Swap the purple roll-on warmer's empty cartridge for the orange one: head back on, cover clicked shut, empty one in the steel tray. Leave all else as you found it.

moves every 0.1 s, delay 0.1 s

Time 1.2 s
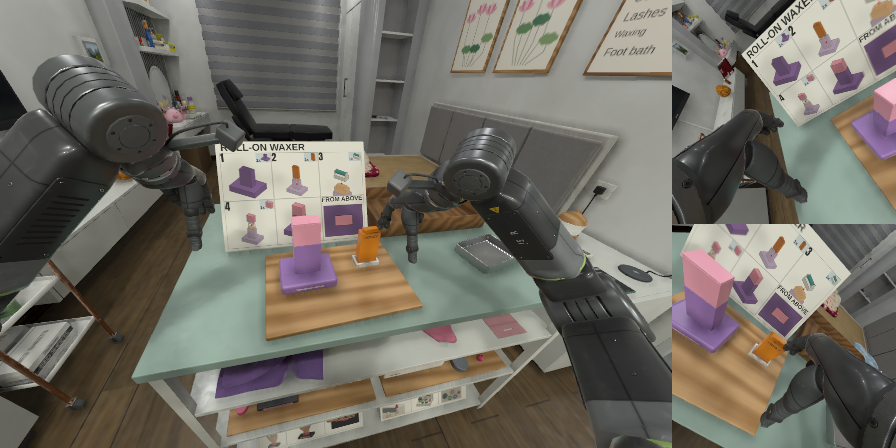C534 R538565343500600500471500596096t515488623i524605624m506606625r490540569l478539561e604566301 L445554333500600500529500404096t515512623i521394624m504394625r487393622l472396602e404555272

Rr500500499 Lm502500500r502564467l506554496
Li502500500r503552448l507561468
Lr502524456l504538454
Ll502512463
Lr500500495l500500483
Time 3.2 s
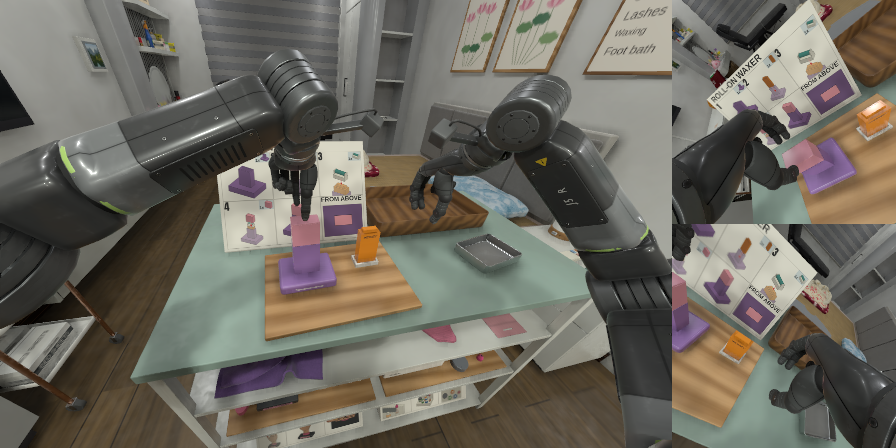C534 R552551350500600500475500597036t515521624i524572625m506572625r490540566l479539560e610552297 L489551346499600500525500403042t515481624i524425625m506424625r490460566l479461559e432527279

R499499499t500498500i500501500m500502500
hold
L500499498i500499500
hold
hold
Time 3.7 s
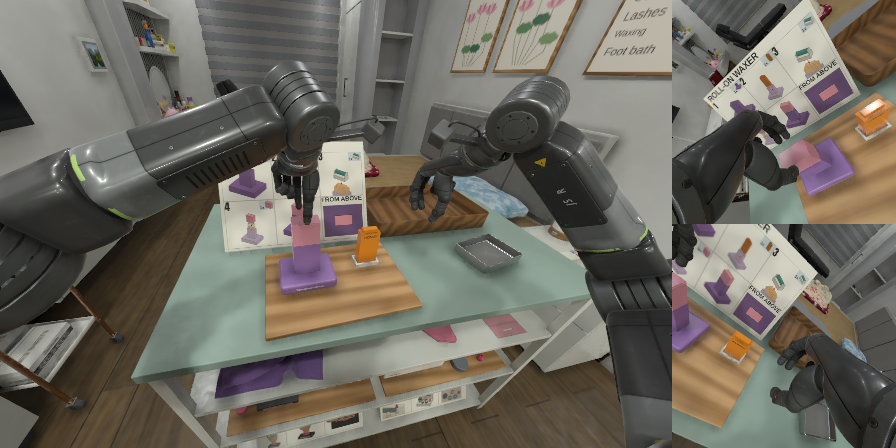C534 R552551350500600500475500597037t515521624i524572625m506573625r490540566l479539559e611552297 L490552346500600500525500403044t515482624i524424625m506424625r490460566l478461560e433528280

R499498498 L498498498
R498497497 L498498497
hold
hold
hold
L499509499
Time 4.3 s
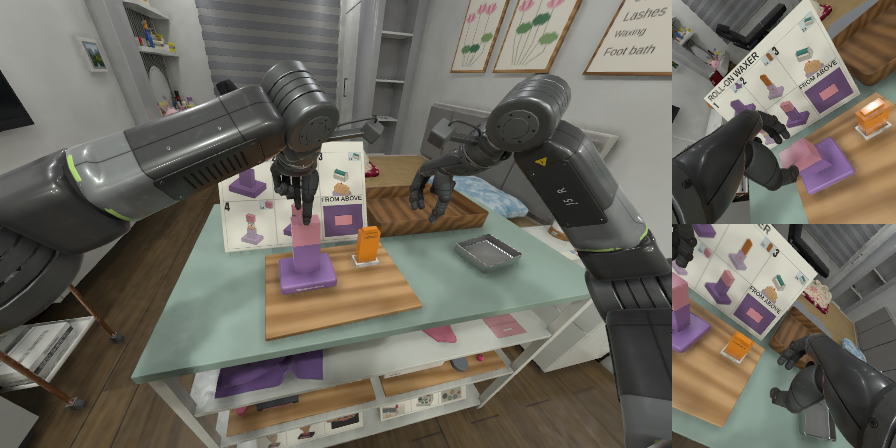C534 R552551349500600500475500597037t515521624i524572625m506573625r490540566l479539559e611552297 L489552346500600500525500403044t515482624i524423625m506424625r490460566l478461560e432528280

L499519500
L499523500
L499520499
L500512498
hold
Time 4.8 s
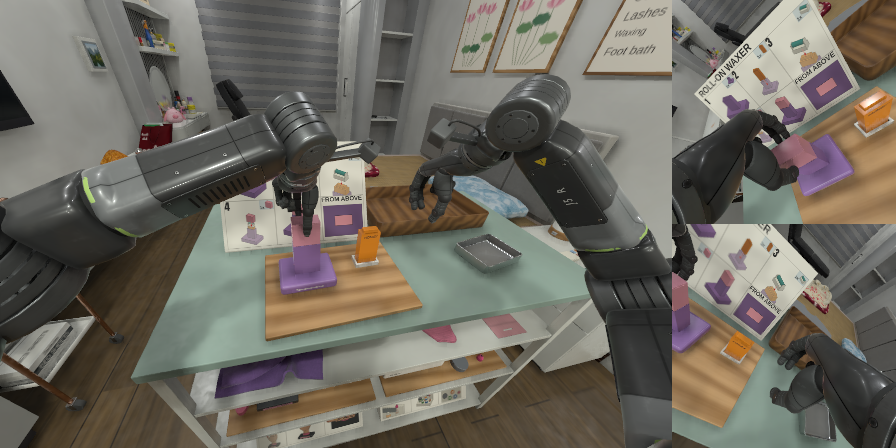C534 R552551350500600500475500597037t515521624i524572625m506573625r490540566l479539559e611552297 L489561346500600500525500403044t515483624i524423625m506424625r490460566l478461560e430533281

hold
hold
hold
Lt500495500i500505500m500505500
Lt500489500i500511500m500510500
Lt500489500i500512500m500511500
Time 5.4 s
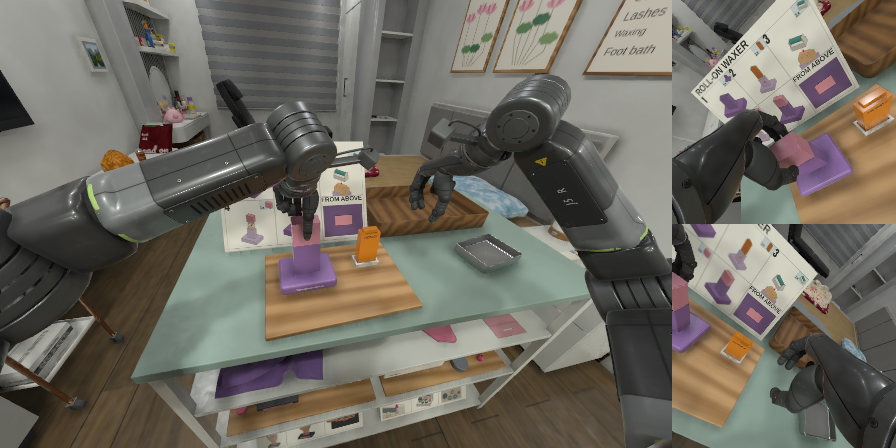C534 R552551350500600500475500597037t515521624i524572625m506573625r490540566l479539559e611552297 L489561346500600500525500403035t515478624i524428625m506428625r490460566l478461560e430533281

Lt500498500i500501500m500501500
Lt501485496i499507498m500506497r500500498l501500498
Lt503469488i498515495m500514494r500500497l501500497
Lt505460482i497521493m499519492
Lr500500497l501500497
L499497499t505460481i497523492m499521491r500500497
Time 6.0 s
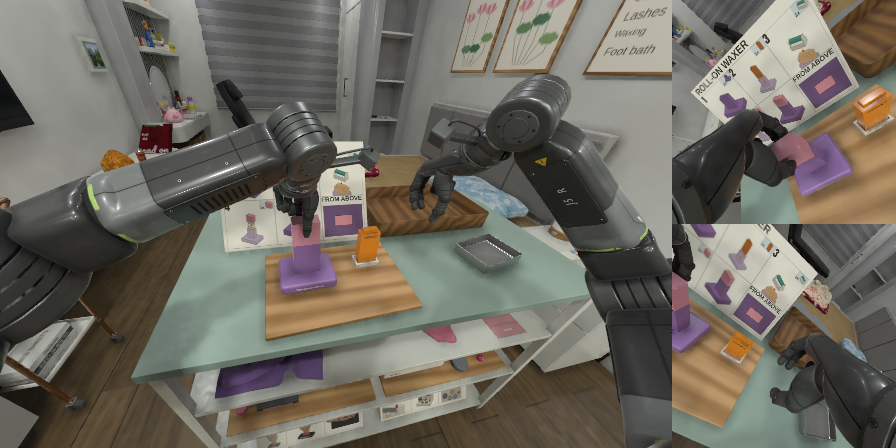C534 R552551349500600500475500597037t515521624i524572625m506573625r490540566l479539559e611552297 L489562346500600500525500403026t515473623i524432625m506432624r490460564l479461557e430533281

L499495499l501500498
L499487499r500500497l500500498
L499474499t505462483i497521493m499519492l500500498
L499467498t504464484i497520493m499518493r500499497l500500498
L500465498t504465485i498519494l500499498e509479495
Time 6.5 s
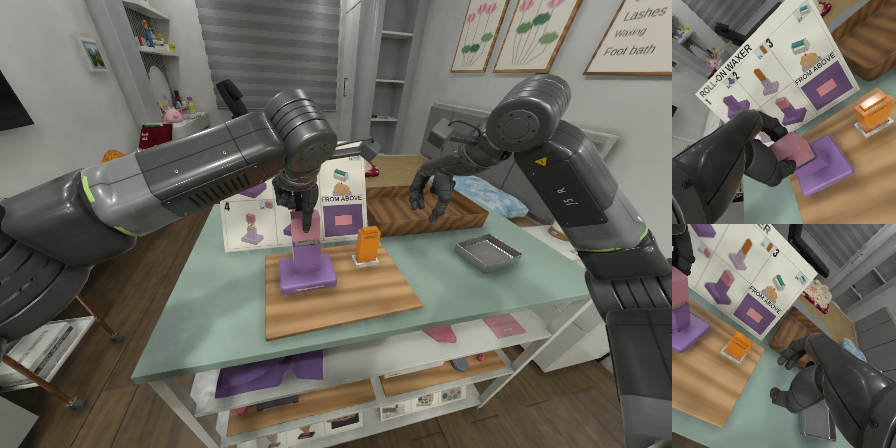C534 R552551349500600500475500597037t515521624i524572625m506573625r490540566l479539559e611552297 L489557346500600500525500403026t515473624i524432625m507432624r490460560l479461554e431531280

L500472498t504467486m499517493r500499498e508479495
L499484499t504467487i498518495m499517494r500499498e504487496
Lt504468488m499516494l500499499
Lt504469488i497517495r499499499
Lt503470489m499515494r499499499l500499499
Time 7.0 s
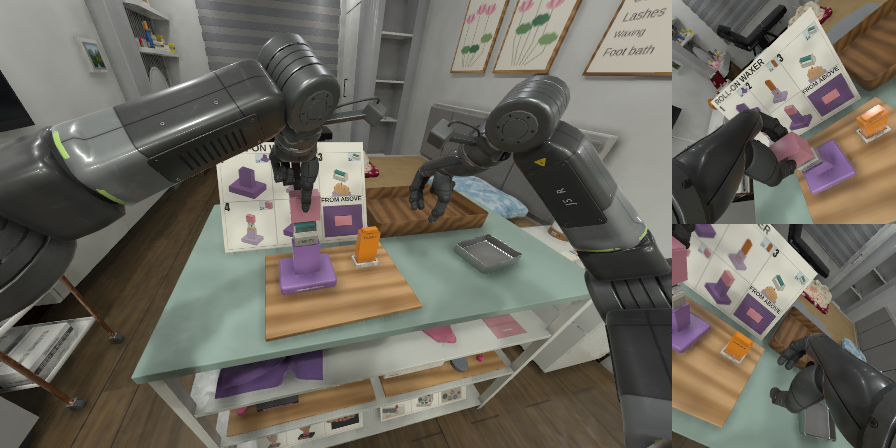C533 R551551350500600500475500597037t515521624i524572625m506573625r490540566l479539559e610552297 L489547347500600500525500403026t515473624i524432626m506432625r490459557l478459551e434524279

L500499496t503472490i498515495m499514495r499498499
L503498485
L506498473
L509499460t503470489i499516495e489490493
L510505454t503469488m500515494e488479488
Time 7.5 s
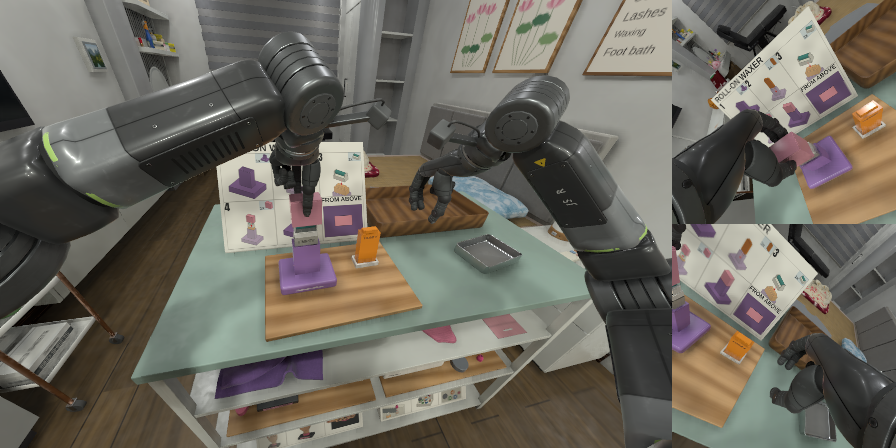C534 R552551350500600500475500597037t515521624i524572625m506573625r490540566l479539559e611552297 L491547340500600500525500403026t515473624i523432625m505432625r490457556l478459551e430522277

L509521457e487484489
L507537467e489501497
L504550480499499500500
L502553489
L501555494
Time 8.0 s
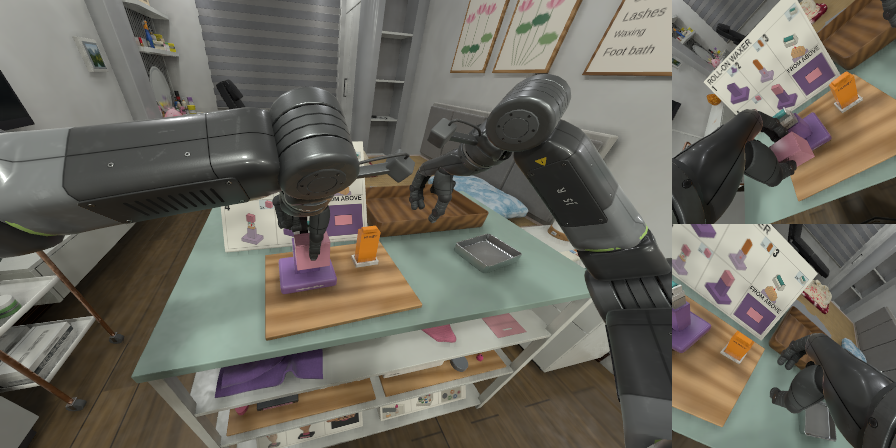C534 R552551350500600500475500597037t515521624i524572625m506573625r490540566l479539559e610552297 L495559324500600501525501403026t515473624i524433625m506432625r489457556l478459551e426521275

L500552496
L499545498e498521506
L499537499
L499526499
L500516498
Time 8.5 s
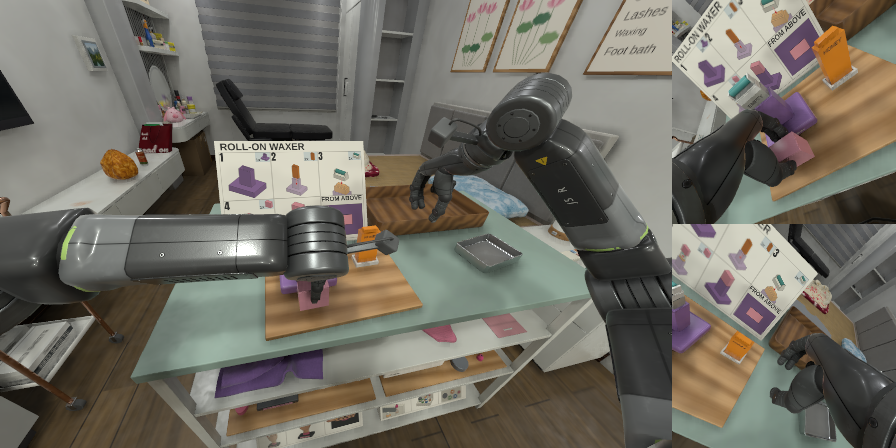C534 R552550349500600500475500597037t515521624i524572625m506573625r490540566l479539559e611552297 L495586323499600500526500403026t515473624i524433625m506432625r489457556l478459551e424534279

L500507498
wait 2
L499500499
hold
Lt502484496i499508498m500508498
Lt500499500i500500501m500501500
Lt500501500i500499500m500499500
Lt500501500i500498500m500498500
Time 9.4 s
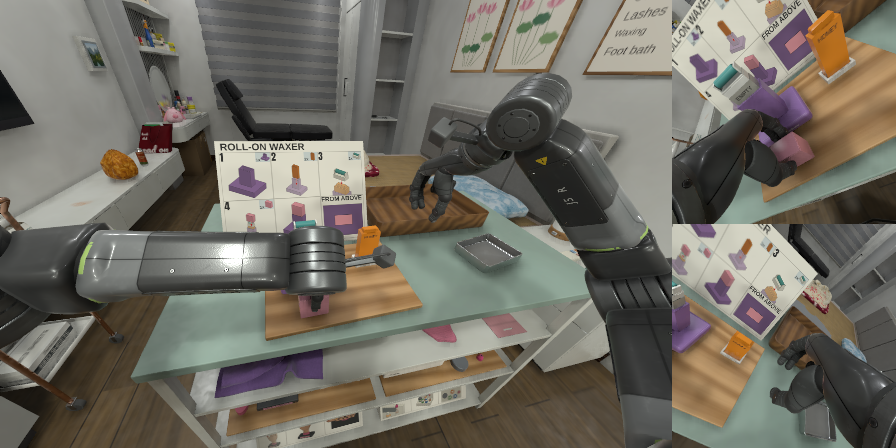C534 R552550350500600500475500597037t515521624i524572625m506573625r490540566l479539559e611552297 L495589323500600500526500403028t515475624i524431626m506432625r489457556l478459551e424535280

Lt500501499i500498499m500498499
Lt500502500i500497500m500497500
Lt500509500i500493500m500492500r500501504l500501503
Lt500507500m500494500
Lt500505500i499496500m500497500r500502507l501502506
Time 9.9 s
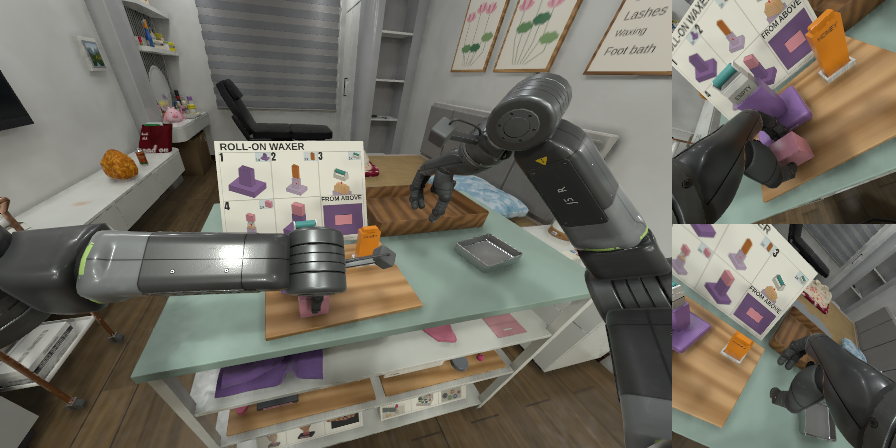C534 R552550349500600500475500597037t515521624i524572625m506573625r490540566l479539559e611552297 L495589322499600500526500403040t515481624i524426626m506425625r490458558l478459552e424535279

Lt500501500l501501504
L499492499r500499503
L499480499r500500502l500500502
L499465499r500500502
L500454499r500501503l500500502e504475494
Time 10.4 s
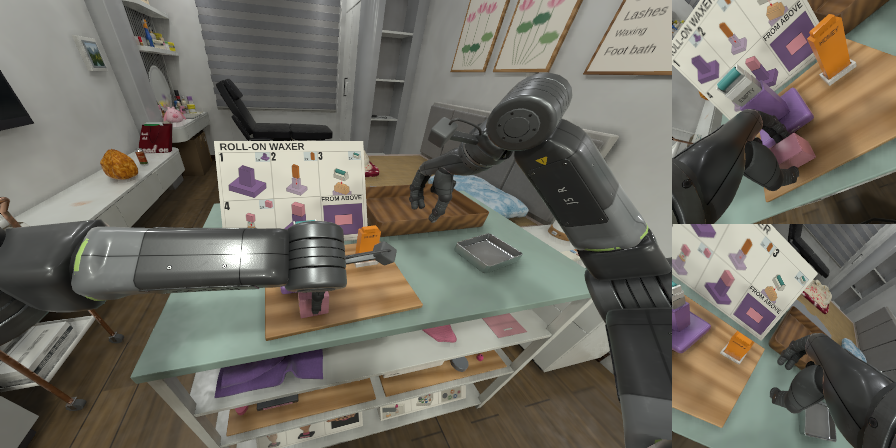C534 R552550349500600500475500597037t515521624i524572625m506573625r490540566l479539559e611552297 L495584322500600500526500403045t515483624i523423626m506424625r490459564l478461558e424532279

L500447499r500500501
L499444500r500501501l501500501
L497446506
L495448514
L493458525
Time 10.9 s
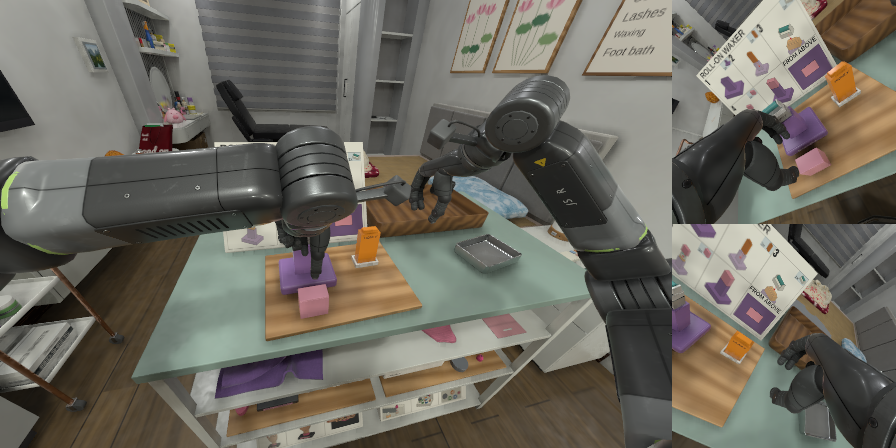C533 R552551350500600500475500597037t515521624i524572625m506573625r490540566l479539559e611552297 L495559325500600500526500403045t515483624i523423626m506424625r490460566l479461559e426520275

L490473536e512492500
L488489542500501500500e511500503
L488499542
L491507531
L494512517
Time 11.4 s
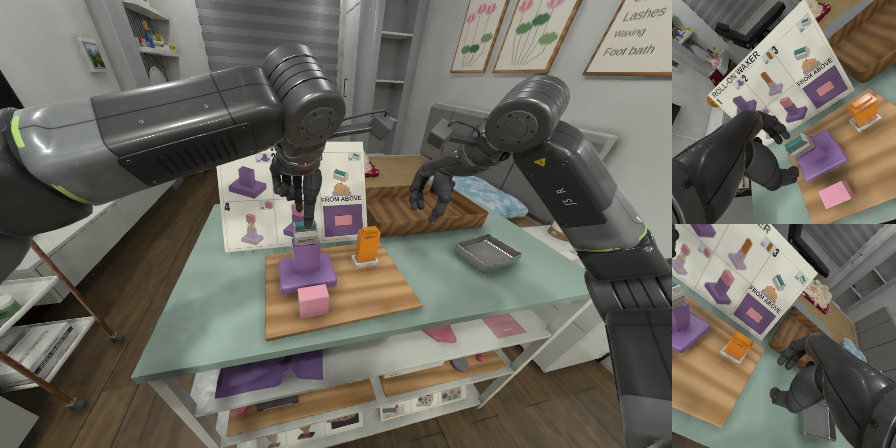C534 R552551350500600500475500597037t515521624i524572625m506573625r490540566l479539559e611552297 L490550343499600499525499403045t515483624i523423626m506424625r490460566l479461559e432520277

L497511505
L499506500
L500501499501500499500
hold
hold
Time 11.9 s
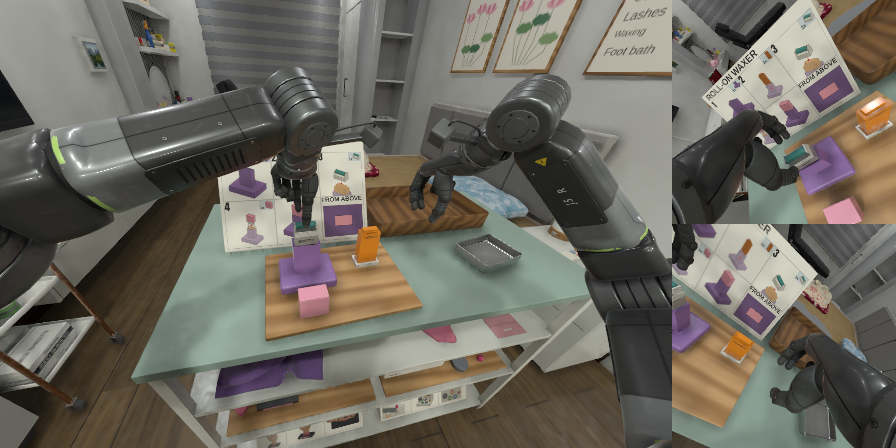C534 R552551349500600500475500597037t515521624i524572625m506573625r490540566l479539559e611552297 L489554346500600500525500403045t515483624i523423626m506424625r490460566l479461559e431522277

L499510498t500497500i500503500m500502500
L499520498t501496500
L499524498t501485498i500507499m500506499r500499498l500500498
L499520499t500499500i500501500m500501500r501500500l500501500
L499513499t501490498i500506499m500505499r500500499l500500499
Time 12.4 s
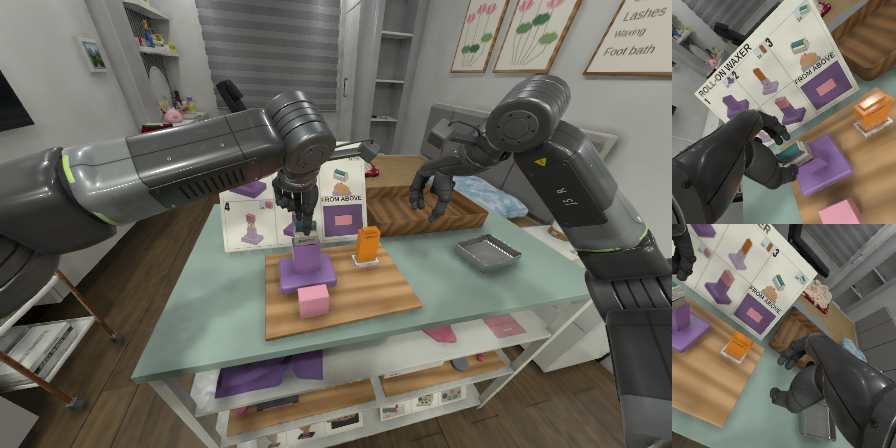C534 R552551350500600500475500597037t515521624i524572625m506573625r490540566l479539559e611552297 L489560346500600500525500403036t515478624i523427625m506427625r490460566l479461559e430526278

Lt500506501i500498500m500498501r500500501l500500501
L500499498
hold
Lm500499500
hold
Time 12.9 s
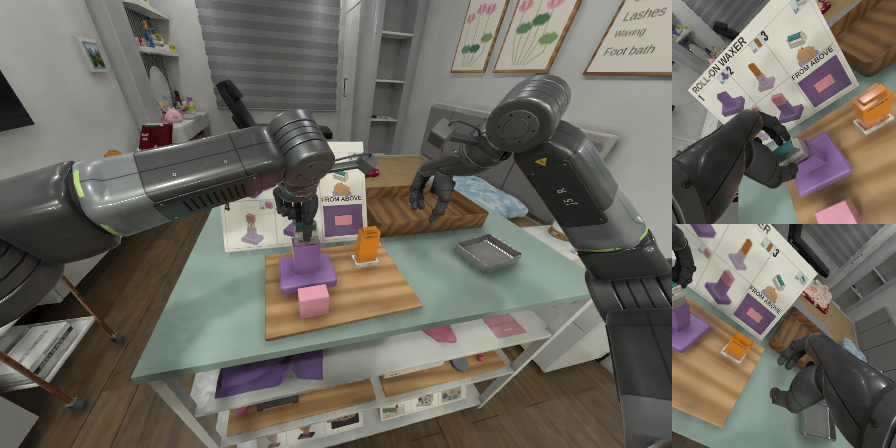C534 R552551350500600500475500597037t515521624i524572625m506573625r490540566l479539559e611552297 L489564346500600500525500403037t515479624i523427625m506427625r490460566l478461559e429527279

Lt500497500i500501500m500503500
Lt500491500i500507500m500509500
Lt500488500i500511500m500512500
Li500510500m500505500
Lt500497500i500504500m500505500
Lt500493498m500504498
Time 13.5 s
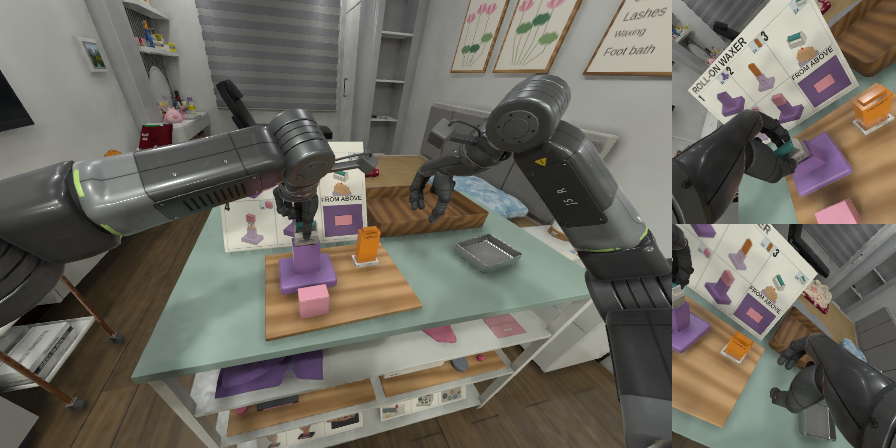C534 R552551350500600500475500597037t515521624i524572625m506573625r490540566l479539559e611552297 L489563346500600500525500403021t515472625i524435626m506435626r490460566l478461559e429527279

Lt502477491i498509496m499512494r500500497l501500498
Lt504464483i497516493m499518491
L499497499t504466485i498516494m499517492r500500497l501500497
L499487498t504465484i498518494m499519492r500500497e505491499
R497498499 L497476497t504464482i498519493m499520491l501500498e504487497
